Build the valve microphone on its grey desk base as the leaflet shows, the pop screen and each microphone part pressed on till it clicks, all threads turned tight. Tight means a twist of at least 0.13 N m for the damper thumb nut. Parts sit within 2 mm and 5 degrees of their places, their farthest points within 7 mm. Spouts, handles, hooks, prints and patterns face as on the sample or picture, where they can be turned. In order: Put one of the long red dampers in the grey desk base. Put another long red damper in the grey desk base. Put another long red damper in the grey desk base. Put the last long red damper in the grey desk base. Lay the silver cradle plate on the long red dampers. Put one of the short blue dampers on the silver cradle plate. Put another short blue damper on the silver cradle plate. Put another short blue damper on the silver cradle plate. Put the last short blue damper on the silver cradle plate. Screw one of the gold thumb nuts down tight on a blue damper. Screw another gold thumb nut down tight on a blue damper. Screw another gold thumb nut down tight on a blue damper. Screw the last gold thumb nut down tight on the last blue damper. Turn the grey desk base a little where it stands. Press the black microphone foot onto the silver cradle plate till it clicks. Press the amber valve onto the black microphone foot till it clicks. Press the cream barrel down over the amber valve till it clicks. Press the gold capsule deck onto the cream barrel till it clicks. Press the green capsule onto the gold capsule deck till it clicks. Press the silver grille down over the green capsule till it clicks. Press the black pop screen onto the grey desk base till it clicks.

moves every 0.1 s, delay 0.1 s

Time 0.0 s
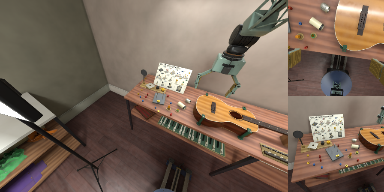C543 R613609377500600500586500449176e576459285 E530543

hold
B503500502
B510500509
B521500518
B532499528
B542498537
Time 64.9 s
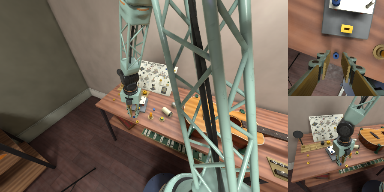C542 R477654366500600500598500478032e504464319 E495542

R500508500
hold
hold
hold
R500500500500500500468
hold
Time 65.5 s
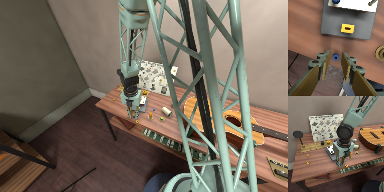C542 R477657366500600500598500478032e503466322 E495542

hold
hold
hold
hold
hold
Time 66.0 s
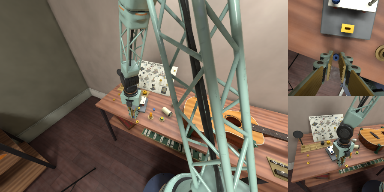C542 R477657366500600500598500478016e503466322 E495542

hold
hold
hold
R500492501
R501484502
R506475510
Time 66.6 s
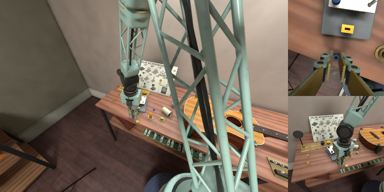C542 R477655366500600500598500478016e503465321 E495542

R513473519
R519472529
R522473534
R524476537
R524477537
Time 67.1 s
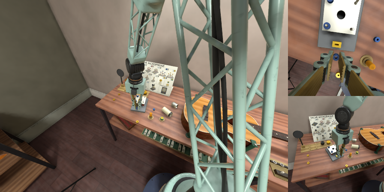C542 R485641379499600499598501478016e513460317 E495542

R523481536
R522487533
R516498524
R508506514
R503508505
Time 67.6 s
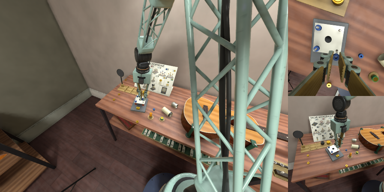C542 R495634394499600499598501478016e521461321 E495542

R501505501
hold
R500501500
R500501500
hold
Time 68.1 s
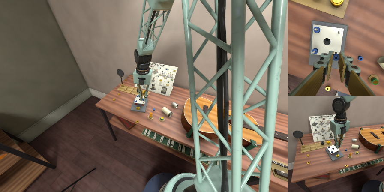C542 R496636395500600500598500478016e521462323 E495542

hold
hold
R500504500
R500508500
R500513500
R500514500
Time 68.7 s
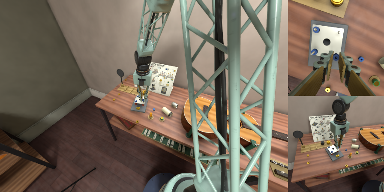C542 R496638395500600500598500478016e520462324 E495542

R500514500
R500512500
R500507500
hold
R500500500
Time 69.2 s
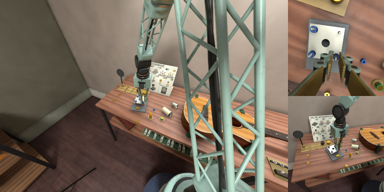C542 R496644395500600500598500478016e519465328 E495542

hold
R500500500500500500516
hold
hold
hold
hold
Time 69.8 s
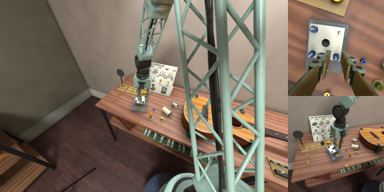C542 R496644395500600500598500478032e519465328 E495542

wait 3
R500493500
R500484500
R505475497
R513473495
R527484489
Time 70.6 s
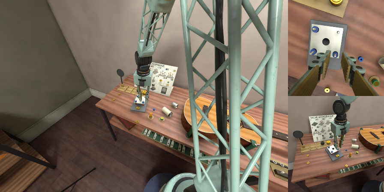C542 R497637394500600500598500478032e521462324 E495542

R538499484
R543514483
R540520484
R529528489
R519533492
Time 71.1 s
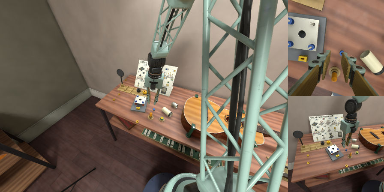C542 R516640387499600500598501478032e530458319 E495542

R509530496
R503520498
R500509499
hold
R500500500
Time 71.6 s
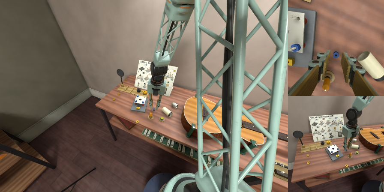C542 R519651385500600500598500478032e531463328 E495542

hold
R500501500
R500506500
R500512500
R500515500
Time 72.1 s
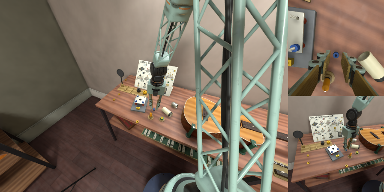C542 R519652385500600500598500478032e530464329 E495542

R500513500
R500508500
hold
R500500500
hold
R500500500500500500468
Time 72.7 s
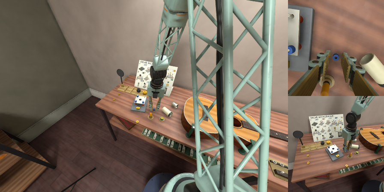C542 R519657385500600500598500478032e530467333 E495542

hold
hold
hold
hold
hold
hold
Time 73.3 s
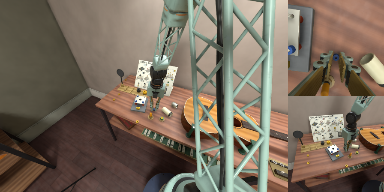C542 R519657385500600500598500478016e530467333 E495542

hold
hold
hold
R500493500
R499484501
R495472506
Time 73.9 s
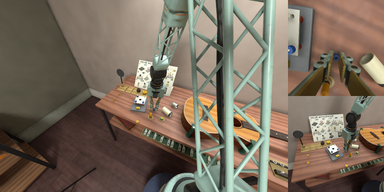C542 R519656385500600500598500478015e530466332 E495542

R490466513
R483468522
R477472531
R473477536
R472480536
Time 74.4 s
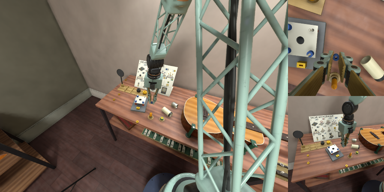C542 R512639395501600499598499478015e527462325 E495542

R472485535
R474490533
R482499524
R491507513
R497508504
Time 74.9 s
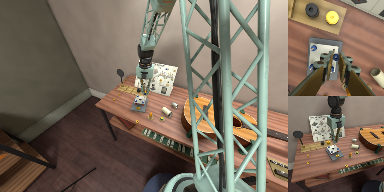C542 R500634410501600498598498478015e523466331 E495542

R499506501
hold
R500501500
hold
hold
R500504500
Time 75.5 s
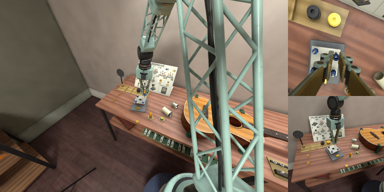C542 R500636411500600500598500478015e522467332 E495542

R500508500
R500513500
R500515500
R500515500
R500513500
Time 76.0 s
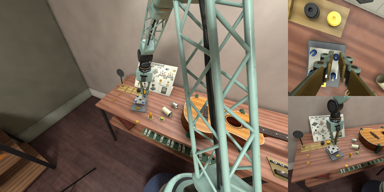C542 R500642411500600500598500478015e521469335 E495542

R500508500
hold
hold
hold
R500501500500500500516
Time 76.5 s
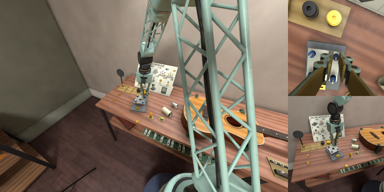C542 R500644412500600500598500478015e521470337 E495542

hold
hold
hold
hold
hold
R500491500
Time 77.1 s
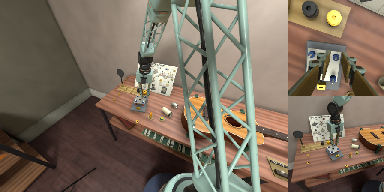C542 R500644411500600500598500478032e521471337 E495542

R498482500500499500500
R491473503500493500503
R481474507500485500500
R466483512500473500500
R455496517500464500500
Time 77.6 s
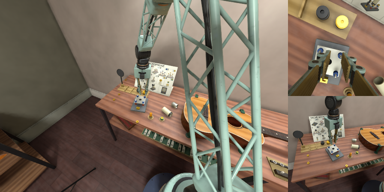C542 R494634413500600500600500493035e520467332 E495542

R448507520499460500500
R448508520500459500500
R448508519501459501500
R448508518501459501500
R448509519501459501500
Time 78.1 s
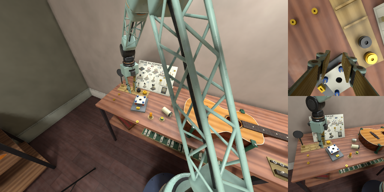C542 R466636424501600499575499567034e503478341 E495542

R448509520500459502500
R449510519501459502500
R451512519501461502500
R456519516501466502500
R464525514501472502500
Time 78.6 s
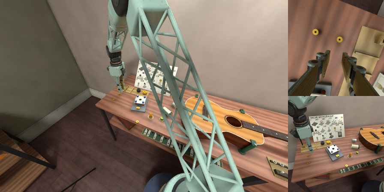C542 R442641433501600499519501598035e491489348 E495542

R478526508501482502500
R491521504502492502500
R499512501
hold
hold
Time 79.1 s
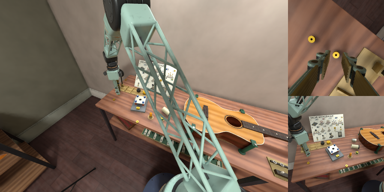C542 R434651436501600500497500600035e483499353 E495542

hold
R499507500
R499513500
R499516500
R500513500
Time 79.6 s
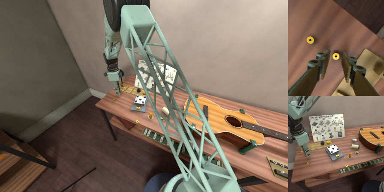C542 R434654436500600500497500600035e483499354 E495542

R500508500500500500500
hold
hold
hold
R500500500500500500465
hold
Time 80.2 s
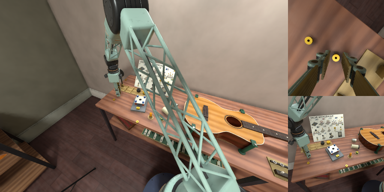C542 R434657436500600500497500600035e482501355 E495542

hold
hold
hold
hold
hold
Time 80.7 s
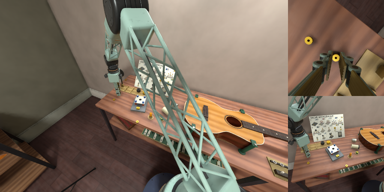C542 R434657436500600500497500600018e482501355 E495542

hold
hold
hold
R500491500
R503482499500497500500
R516474493500485500500
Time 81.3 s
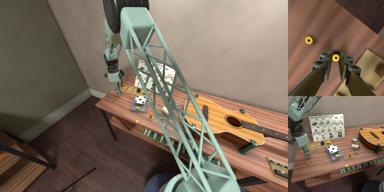C542 R434654436500600500497500600017e482501354 E495542

R530474488500471500500
R538476484499463500500
R539481484499462500500
R538485484498463499500
R539485484499462498500
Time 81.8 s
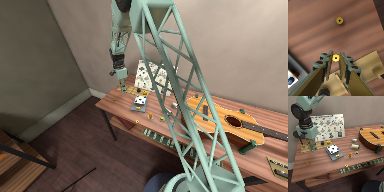C542 R450643429498600501444498583017e493487347 E495542

R539485484499462498500
R539486483499462498500
R539485484499462498500
R538487484499462498500
R538490485499462499500
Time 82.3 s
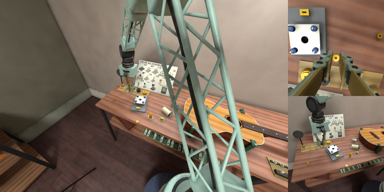C542 R470635421499600501404499528017e506475338 E495542

R534495486499466499500
R525503490499476499500
R514508494499487498500
R505509498499495498500
R501505500
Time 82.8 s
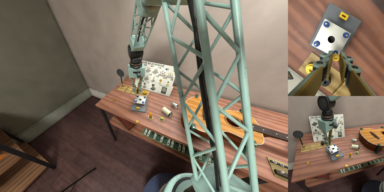C542 R483636415499600500401499484017e514470334 E495542

hold
hold
hold
R500503499
R500506499
R500508499
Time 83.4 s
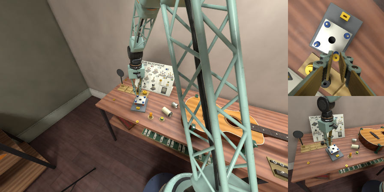C542 R483637415500600500401500484017e513471335 E495542

R500507500
R500507500
R500507500
hold
hold
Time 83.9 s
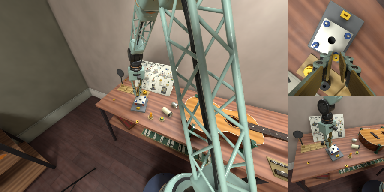C542 R483640415500600500401500484017e513472337 E495542

R500504500500517500500
R500504500500534500500
R499504500500542500500
R499504500500542500500
R500504500500543500500
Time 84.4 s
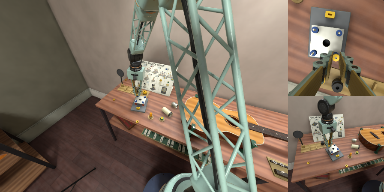C542 R483640415500600500404500529017e512472337 E495542

R500504500500543500500
R500504500500543500500
R499503500500542500500
R500503500500543500500
R500503500500543500500
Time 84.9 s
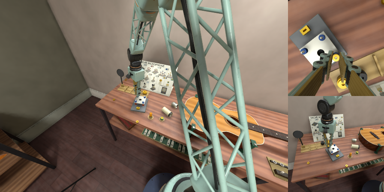C542 R483640415500600500452500588017e512472337 E495542

R500503500500543500500
R500503500500543500500
R500503500500542500500
R500503500500543500500
R500503500500543500500
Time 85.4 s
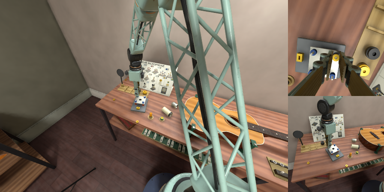C542 R483640415500600500526500597017e512472337 E495542

R500503500500543500500
R500503500500542500500
R500503500500542500500
R500503500500543500500
R500503500500543500500
